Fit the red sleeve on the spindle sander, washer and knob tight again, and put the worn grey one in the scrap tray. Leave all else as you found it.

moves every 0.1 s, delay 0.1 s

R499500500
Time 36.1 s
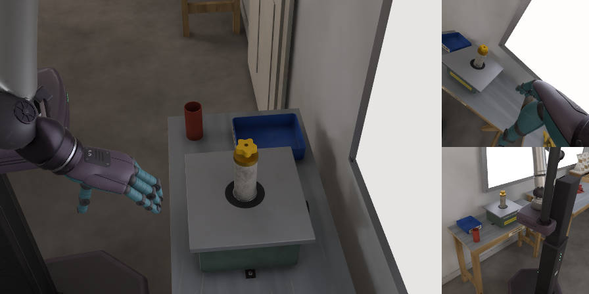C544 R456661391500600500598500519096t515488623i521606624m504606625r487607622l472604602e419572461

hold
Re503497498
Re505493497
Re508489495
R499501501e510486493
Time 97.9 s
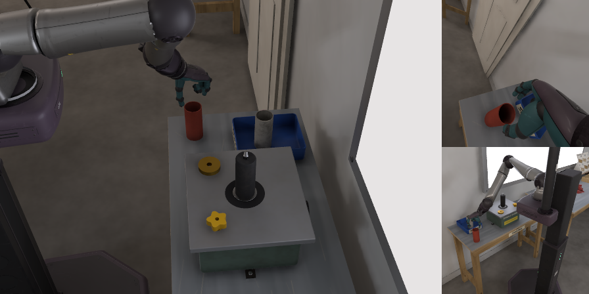C544 R476735553500600499573500569065t515507624i524586626m506586625r490540566l479539559e473622471

R500521495e503522494
R499524497t500505500i500496500m500495500
R500523498
R499520499t500505500i500496500m500495500
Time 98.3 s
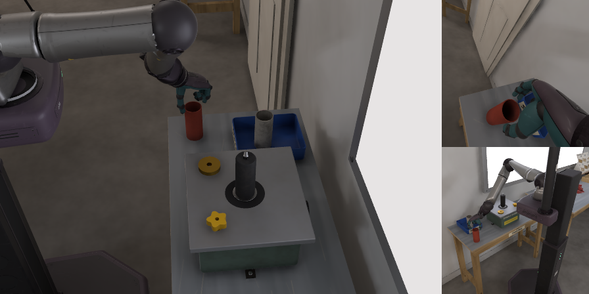C544 R476742552500600499573500569060t515509624i524584626m506584625r490540566l479539559e474628470

R499513499t500504500i500495500m500495500
R499507499t500504500i500495500m500495500
Rt500504500i500495500m500495500
Rt500504500i500495500m500495500
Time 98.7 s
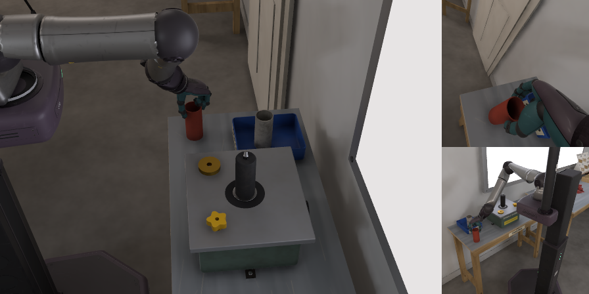C544 R476746552500600499572500569050t515514624i524579626m506578625r490540566l479539559e474633470

Rt500499500i500499500m500499500
Rt500505499i500498499m500498499
Rt501511499i499496499m500496499r500500497l500500498
Rt501514498i499494499m500494498
R499495499r500500497l501500497
R499489498t501513498i499493499m500493498r500500497
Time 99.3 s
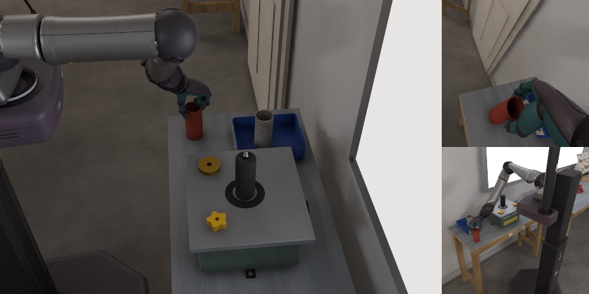C544 R476746552500600499573500569046t515515624i524577625m506576625r490540564l479539558e474633470

R502478492501502500500m500493499l501501498
R506466481501506500500r500500497l500500498e497470481
R510457470500509500500e494461472
R513452461500510500500r500501497l500500498e490453465
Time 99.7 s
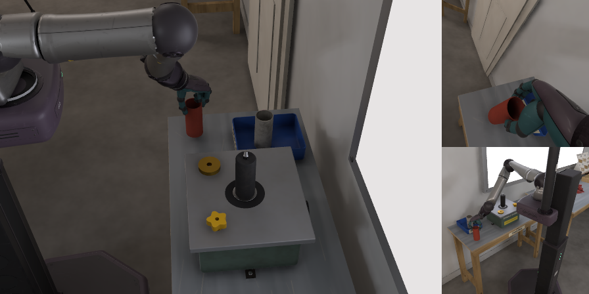C544 R477740550500600500574500567045t515516624i523577625m506576625r490540561l479540555e474627468

R515450456500511500500e486449461
R517451453500511500500e481447462
R517452452500511500500t500513498r500501498l500501498e476446463
R517453451500511501500e471446466
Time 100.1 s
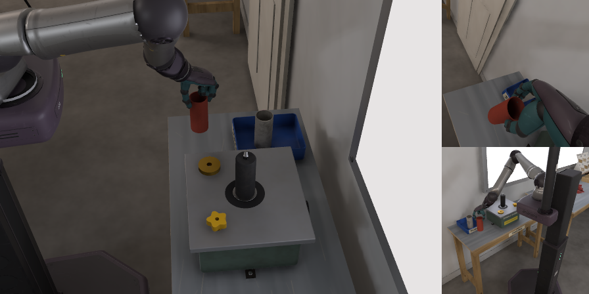C544 R482724537501600500582499557045t515516624i523576625m506576625r490541558l479540553e470611455

R517453450500512501500e466445468
R517453450500512500500i500493499r500501499l500501499e462445472
R518454450500511500500e457445477
R518455449499511500500e454447483
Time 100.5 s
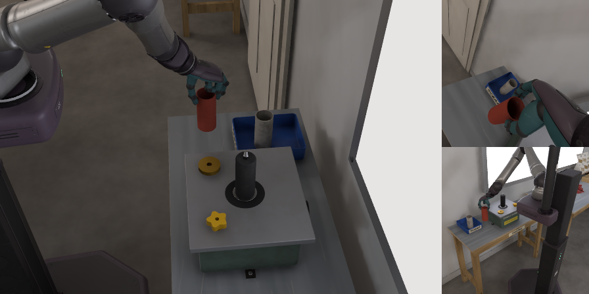C544 R488709520500600501589500546045t515516624i524576625m506576625r490542556l478541551e459593444

R518456449499511500500
R518456449500512500500
R519457448500512500500
R519458447500512500500e449455513
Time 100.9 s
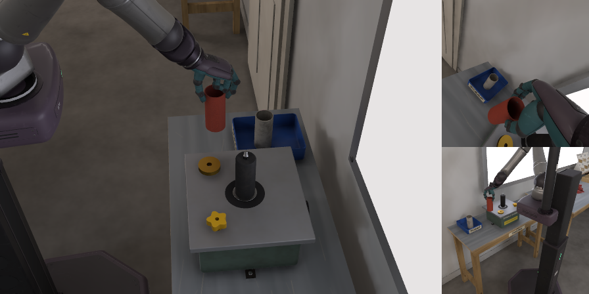C544 R495694503500600500594500534045t515516624i524576625m507576625r490542556l478542551e443576439

R519459446500511500500e452460521
R520459446500511500500e457469515
R521460445500512500500e464481498
R521463444500512500500e471493479
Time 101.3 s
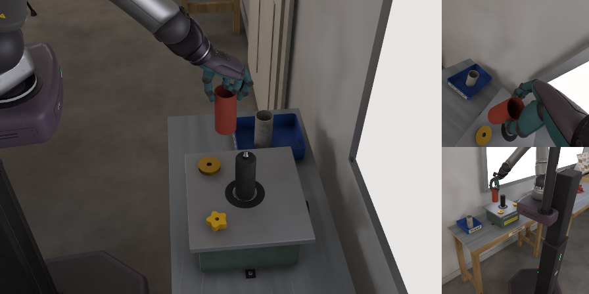C544 R501680485500600500598500521045t515516624i524576625m507576625r490542556l478542551e427562444

R520471444500511500500
R518480445500510500500
R515492456500508500500
R510504470500506500500
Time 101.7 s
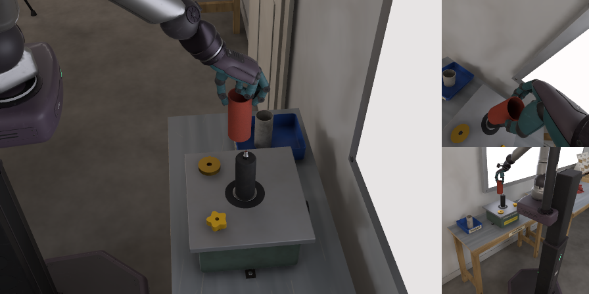C544 R508670467500600500600500508045t515516624i524576625m507576625r490542556l478542551e419561436

R505509485500504500500
R501507494
hold
hold
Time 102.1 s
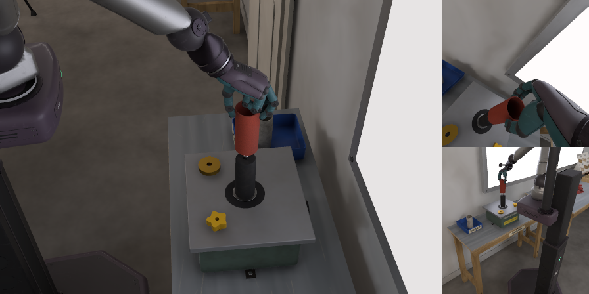C544 R511672459500600500600500502045t515516624i524576625m507576625r490542556l478542551e420563433

hold
hold
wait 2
R499500501
hold
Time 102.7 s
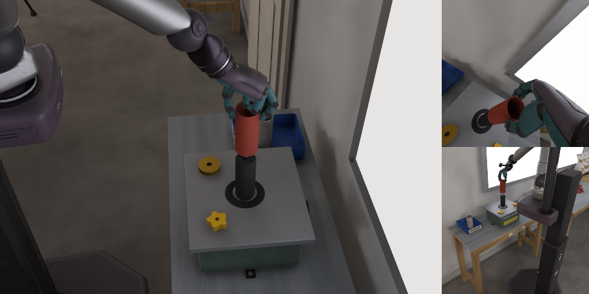C544 R511672459500600500600500502045t515516624i524576625m507576625r490542556l478542551e420563433

hold
hold
R498506499
R497512498
R498517498
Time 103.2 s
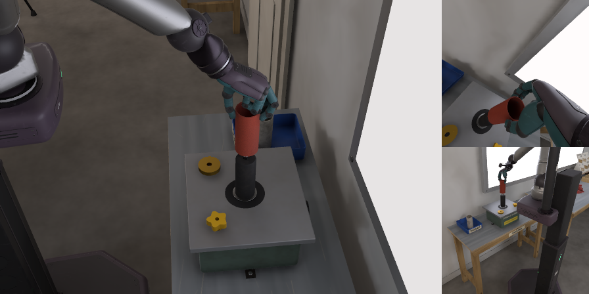C544 R511672459500600500600500502045t515516624i524576625m507576625r490542556l478542551e421563434

R498518498
R499517500
R498516500
R498520501e516505510
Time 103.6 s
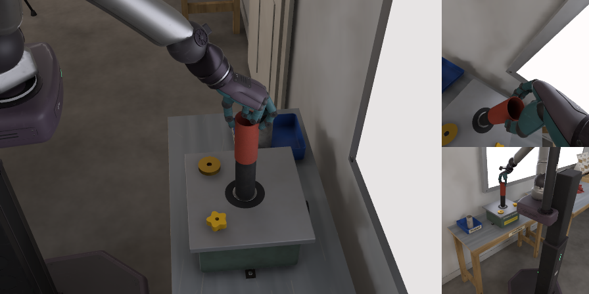C544 R511678459500600500600500502045t515516624i524576625m507576625r490542556l478542551e425564436

R498526501
R498532502t502513499m499493498
R499537501
R499541501
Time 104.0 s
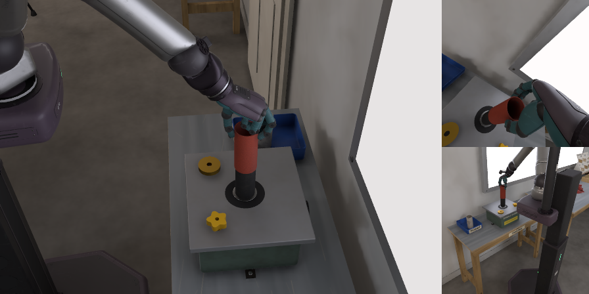C544 R511687459500600500600500502045t515516624i524576625m506576625r490542556l478542551e430567436

R499543501
R499539502
R499533502e515538473
R499525501t500513498
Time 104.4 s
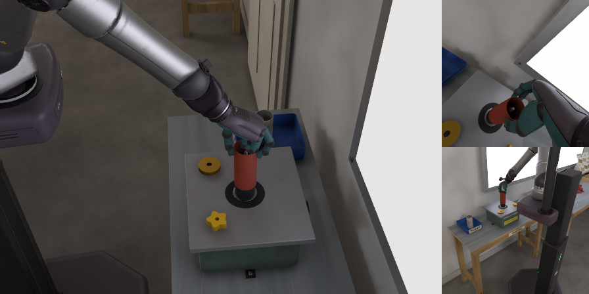C544 R511701459500600500600500502045t516516625i524576625m506575625r490542556l478542551e438581424

R498518501t500510499i499495500m500495499
Rt500503500i500498500m500498500
Rt500499500i500501500m500501500
Rt501497500i500503500m500503500
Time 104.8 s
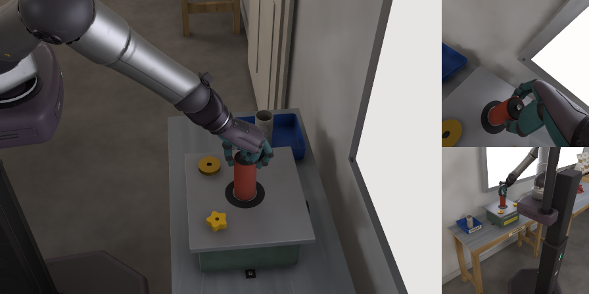C544 R511708460500600500600500502046t515515625i524577625m506576625r490542556l478542551e440589418

Rt501495500i500505500m500505500
R499499500t500491500i500510500m500510500r500500503l500499503
Rt499494500i500507500r500499503
Rm501504500r500498507l501498506
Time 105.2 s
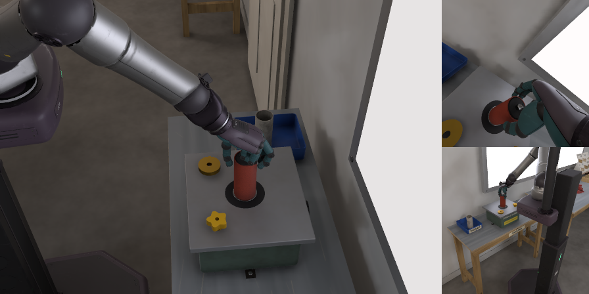C544 R511708460500600500600500502055t516511625i524581625m506580625r490542556l478542551e441589418

Rr500500504l501499503
R499495500r500500503
R499488500r500500502l500500502
R498477501t500499500i500502500m500502500
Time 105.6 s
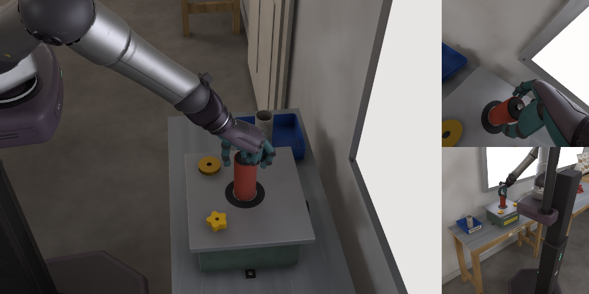C544 R511708460500600500600500502065t515506625i524587625m507587625r490541562l479540556e440588418

R497466502r500500502
R491462509500499500500r500500502l500500502e481463524
R482467518500498500500e481468520
R471484528500497500500r500499501l501500501
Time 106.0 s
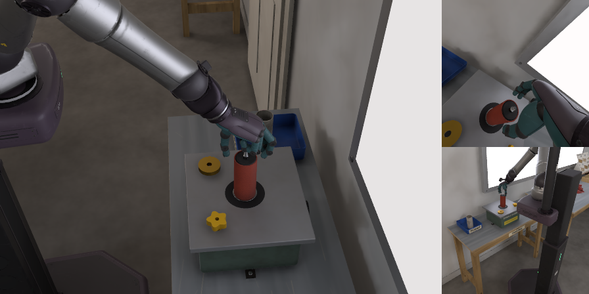C544 R510698460500600500600500502068t515506625i524589625m507588625r490541565l478539558e436579424

R463506535500496500500
R461527537500496500500
R463542536500496500500e529548476
R469551531500496500500e535560476
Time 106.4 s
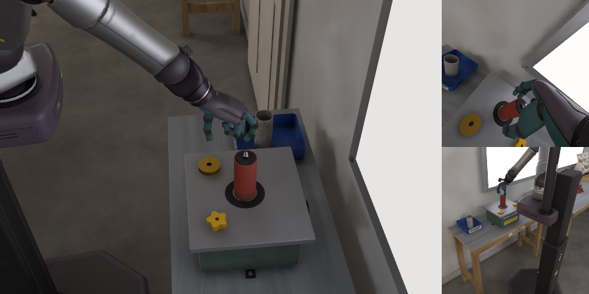C544 R500698471500600500600500506068t515506625i524589625m507588625r490540566l479539559e435578424

R475556525501496500500e536568479
R482552517e530563485
R489542510500498499500e522550490
R494528505500498499500e513533494
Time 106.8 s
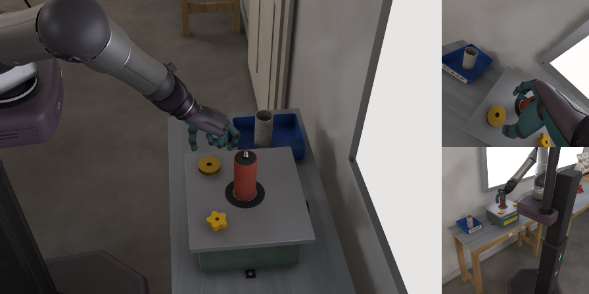C544 R491715480500600500599500510068t515506625i524589625m507588625r490540566l479539559e446598417

Re506517497
hold
hold
hold
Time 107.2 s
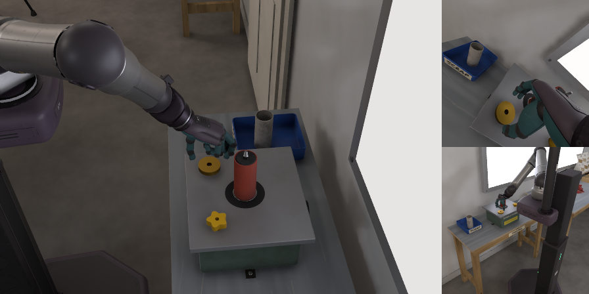C544 R490723481500600500599500512068t515506625i524589625m507588625r490540566l479539559e450607415

R499504500
R499509500
R499516500
R500520500t500504500i500495500m500495500
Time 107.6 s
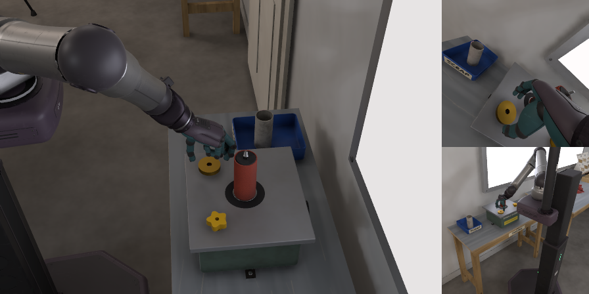C544 R490724481500600500599500512068t515506625i524589625m507588625r490540566l479539559e450608415

R499519500
R499515500i500495500m500495500e504518498
R499509500t500503500i500495500m500495500e502512498
Rt500504500i500495500m500495500e501507500
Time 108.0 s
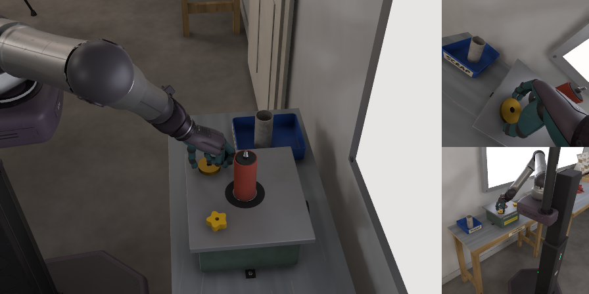C544 R490731481500600500599500512059t515509625i524583625m507583625r490540566l479539559e452614415

Ri500495500m500495500
R499500500t500504500i500495500m500495500
Rt500504500i500495500m500495500
Rt500499500i500495500m499500500
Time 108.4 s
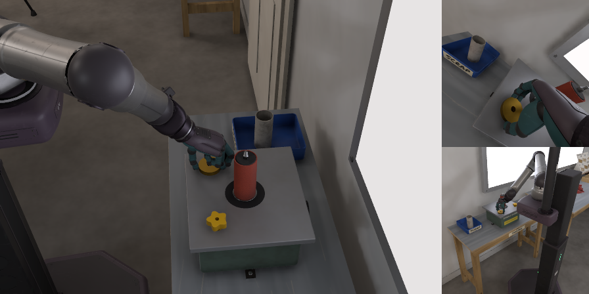C544 R490731481500600500599500512050t515512625i524577626m507577626r490540566l479539559e452616415

Rt500506499i499498499m500498499
Rt501513498i499496499m500495498r500500497l500500498
R499496500t501520498i499493499m500492498
R499489500500498500500t501517498i499492499r500500497l501500497
R500475499500493500500t501518497i499490498m500490498r500500497e490471501
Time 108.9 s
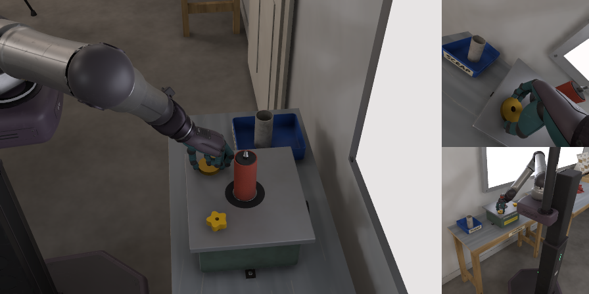C544 R490731481500600500599500512048t515514624i524576625m506576625r490540564l479539558e452615415

R500460498500486500500i499489498l500500498e481452502
R503448496500481500500r500500497l500500498e472436506
R506442494500477500500e465427512
R510441490500475500500i499491499r500500497l500501498e462427519
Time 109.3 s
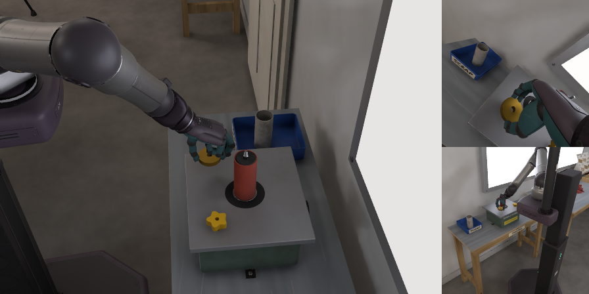C544 R490720480500600500597500524047t515514624i524575625m506576625r491540561l479539555e447602415

R514442485500475500500e462433524
R520447478500475500500r499501498l500501498
R527453472500475500500
R533464466500475500500
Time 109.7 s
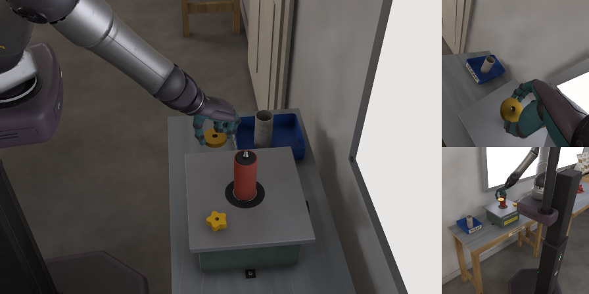C544 R495702476500600500586500551047t515514624i524575625m506576625r490540558l479541553e435579422

R537477462500475500500t500518498r500501499l500501499
R534491463500478501500
R526502471500483501500
R516506482500489501500r500502499
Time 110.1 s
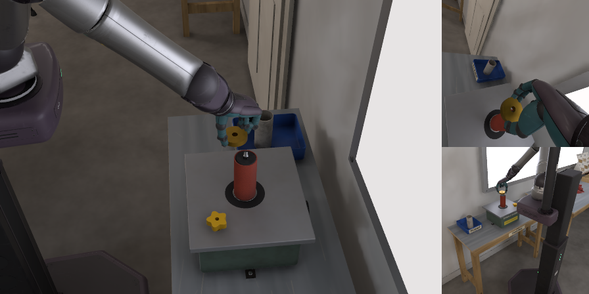C544 R507692464501600500568500573047t515513624i524575625m506576625r490541557l478542551e433576424

R507505491500494500500
hold
hold
hold
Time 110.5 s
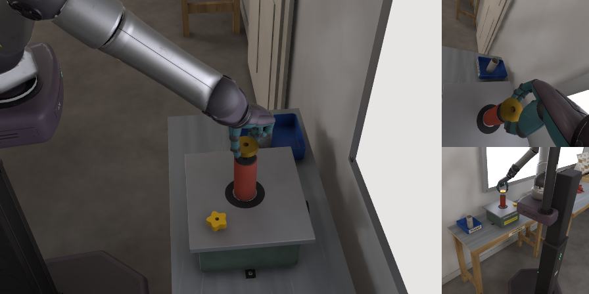C544 R511694459500600500561500580047t515513624i524575625m506576625r490543556l478542551e436581421

R500503501
R500507501
R500511501
R499512501
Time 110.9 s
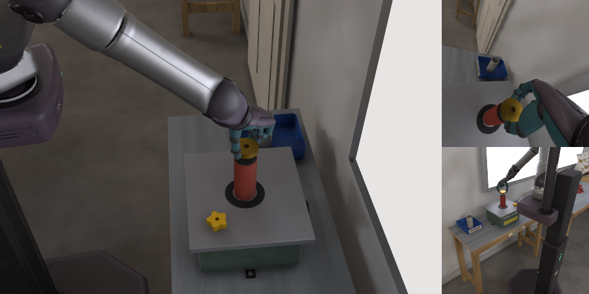C544 R511696460500600500561500579047t515513624i524575625m506576625r490543556l478542551e436582421

R499512501
R499512501
R499510500
R499509500t501514498i499493499m500494499e504506499
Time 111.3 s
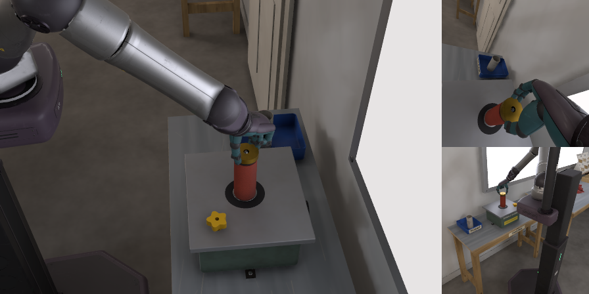C544 R511700460500600500561500579047t515513624i524575625m506575625r490543556l478542551e438585420

Rt500505500i500498500m500498500e503503500
R499501500t500499500i500501500m500501500
Rt500497500i500503500m500503500
Rt500495500i500505500m500505500
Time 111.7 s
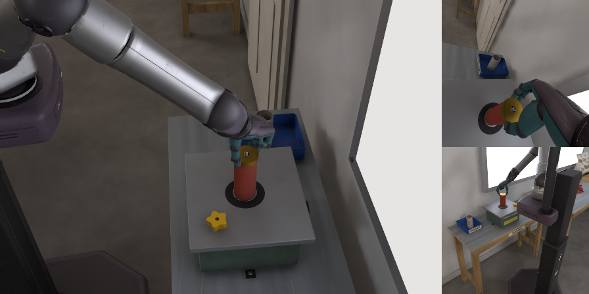C544 R511702460500600500561500580050t514512624i524577626m506577625r490543556l478542551e439586419

Rt500490500i500513500m500513500r500498504l501498502
Rt500494500i500510500m500510500r500499504l501497503
Rt501498500r500498507l500498505
Rl500499504
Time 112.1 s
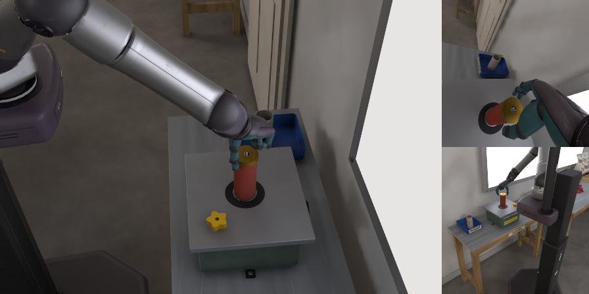C544 R511702460500600500561500579069t514504625i524588626m506588625r490541559l479540553e439586419

R499495501r500500503
R499488501t500501500r500500502l501500502
R496479497500496500500t500505500i499495500m500495500r500500503l500500503
R491473490500489500500
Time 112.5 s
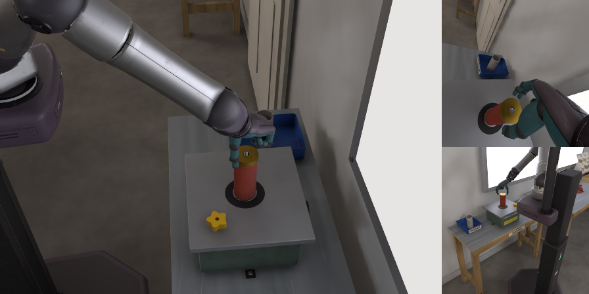C544 R512700460500600500561500580069t515505625i524588626m506589625r490541564l479539558e439585420

R485473480500482500500t500504500
R480481471500478500500t500503500i500499500
R476492465500477500500t500509500i500496500m500496500r500500498l501501498
R474504463501476500500t500503500i500498500m500498500r500500499l501500500
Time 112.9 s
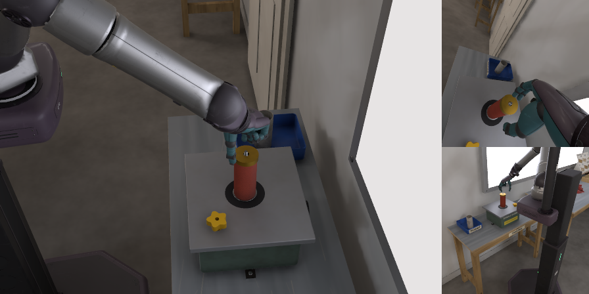C544 R508693454500600500547500588059t515510625i523584626m506584625r490540566l478539560e433581418

R475514465501476500500t500498500i501500500m500501500r499500500
R477523468500476501500i500502500m500501500r500500501l500500501
R480530473500476501500m500501500
R484536477500476500500
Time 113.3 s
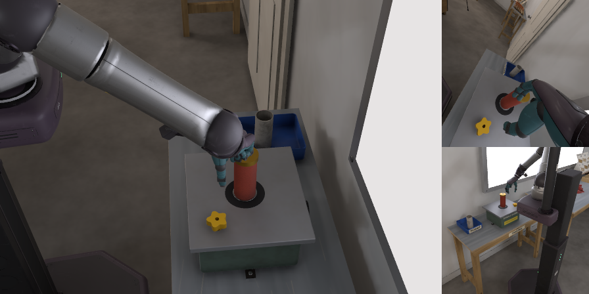C544 R499697441500600500517500598057t515511625i524583626m506583625r490540566l479539560e431587411

R487540483500476500500
R490543488499476500500
R493541493499478500500
R496534497499482500500
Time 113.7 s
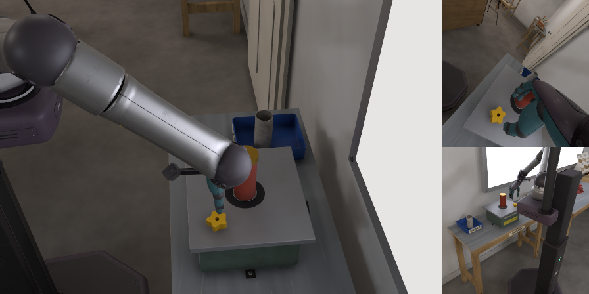C544 R495711435500600500489500599058t515510625i523583626m506583625r490541566l479539560e436598407

R497523498500488500500
R498512500
hold
hold
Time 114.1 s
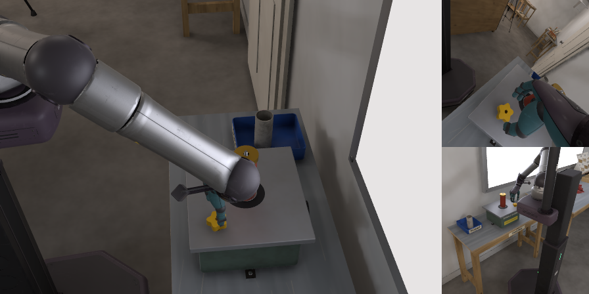C544 R495718435500600500476500597058t515510625i523583626m506583625r490541566l479539560e441606407

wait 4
R499499501
hold
hold
R499505501
R499511501
R499518501
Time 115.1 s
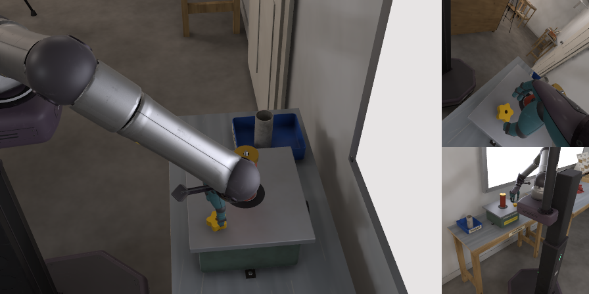C544 R495719435500600500476500597058t515510625i523583626m506583625r490541566l479539560e441607407

R499521501t500505500i500495500m500495500
R499521501
R499518500t500505500i500495500m500495500
R499511500t500504500i500495500m500495500
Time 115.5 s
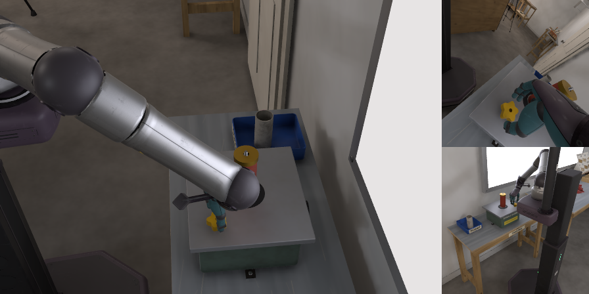C544 R495725435500600501476499597053t515513625i523580626m506580625r490541566l479539560e443612406

R499505500t500504500i500495500m500495500
Rt500504500i500495500m500495500
Rt500504500i500495500m500495500
Rt500499500i500499500m500495500
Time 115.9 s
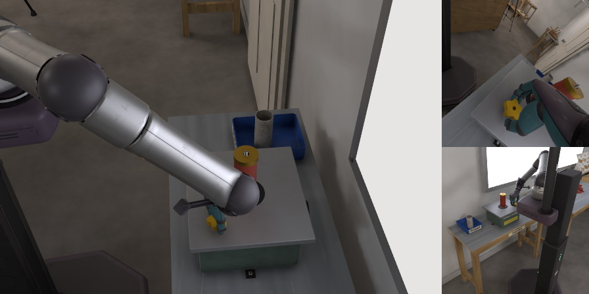C544 R495728435500600500476500597041t515518625i523574626m506574625r490541566l479539560e443614406

Rt500507499i500497499m500497499r500500499l500500499
Rt501516497i499494499m500495498r500500497l500500497
Rt501523495i499490498m500493497l501500497
R499496501499499500500t501521495m500491497r500500497
R499489501499498500500t501521495i499488497m500489496r500500497l501501497
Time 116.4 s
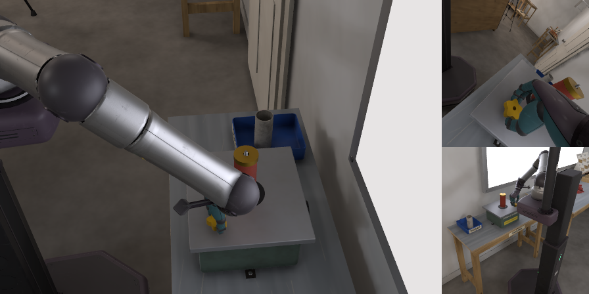C544 R495728435500600500476500597038t516519624i523572625m506572625r490541564l479539558e443614406

R499478501500493500500
R500465502500487500500m499489497r500500497l500500498
R501456504500481500500i499489498r500500497l500500498
R502451506500478500500
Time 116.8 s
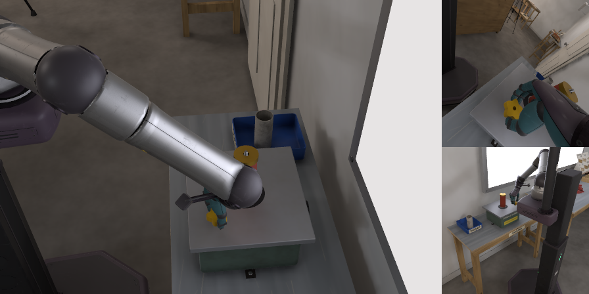C544 R495723435500600500469500595037t515520624i524572625m506572625r491540560l479540554e443610407

R504450509500477500500t502521495r499501498l500501498
R506450512500477500500
R510452517500477501500
R513455522500476501500r500501499l500501499
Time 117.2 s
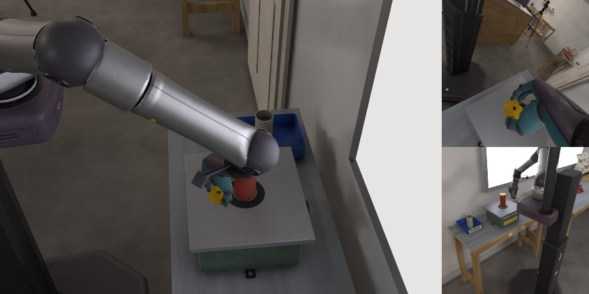C544 R496706437501600500446500584037t515520624i524572625m506572625r490541558l479541552e444601413

R516460528500476501500
R519467533500476500500
R522476537500477500500r500501499
R525486540499477500500
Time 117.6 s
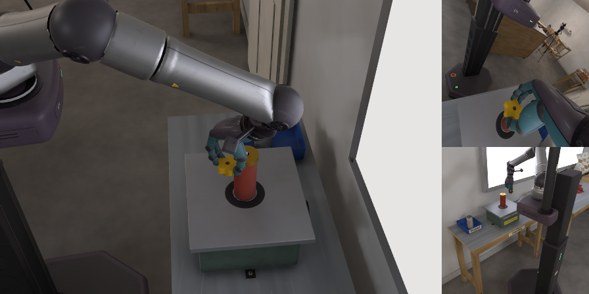C544 R502693445500600500425500566037t515520624i524572625m506572625r490542557l478542551e449597421

R523496538499479500500
R517504529499483500500
R510507519500488500500
hold
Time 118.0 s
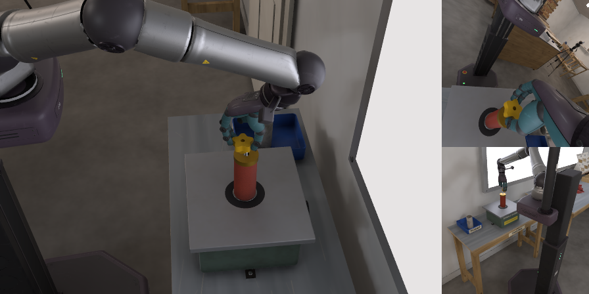C544 R510690458500600500411500546037t515520624i524572625m506572625r490543556l478542551e458601432

hold
hold
hold
R499503500
